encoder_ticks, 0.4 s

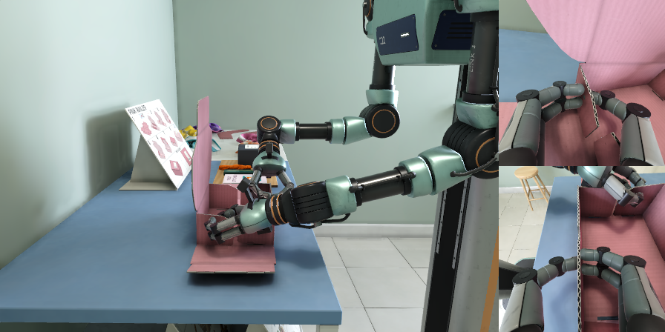R joints -5 -6 94 45 -90 -1, 388 -25 56, 1 77 -64, 100 0 2, 0, tips 0 -10 128, 12 5 129, -12 5 129. L joints -13 -7 89 65 -21 21, 523 115 51, 87 -35 -35, -32 -94 14, 0, tips 0 11 130, 12 -5 127, -12 -6 131. Torso joints 788. Base. Camera 434 872 373, 1 -97 -24, -100 -1 0
1995,1983,3120,2556,1028,2032,0,0,-10,128,12,5,129,-12,5,129,1894,1973,3057,2782,1806,2284,0,0,11,130,12,-5,127,-12,-6,131,788,0,0,2048

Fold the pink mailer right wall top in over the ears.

1992,1983,3125,2553,1022,2039,0,0,-10,128,12,5,129,-12,5,129,1899,1973,3030,2843,1807,2217,0,0,-7,115,12,9,121,-12,11,120,786,0,0,2048
